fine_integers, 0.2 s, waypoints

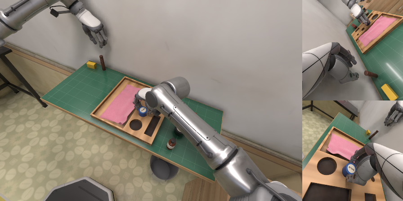R 581 -178 53, 0 0 -100, 25 97 0, 32, tips 15 26 134, 26 75 136, 7 73 135, -11 46 60. L 766 185 177, 19 0 -98, -1 100 0, 26, tips 15 -29 134, 26 -72 136, 7 -72 135, -11 -44 71. Base. Camera 252 -315 574, 59 19 -78, 41 -91 9
58130,-17772,5313,-3949,-31141,-32,3172,1451,2580,13393,2638,7454,13551,682,7290,13524,-1101,4647,5998,76634,18456,17731,-164,29496,-36,2611,1510,-2940,13392,2552,-7172,13560,697,-7169,13526,-1077,-4361,7100,0,0,0

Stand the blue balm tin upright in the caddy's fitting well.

58256,-17813,4822,-3959,-31154,-42,1681,1549,4472,12908,2485,6537,13332,658,6402,13228,-1099,4632,6029,76622,18441,17748,-162,29495,-33,2636,1478,-2954,13389,2554,-7167,13562,710,-7200,13511,-1075,-4286,7098,2,0,-1
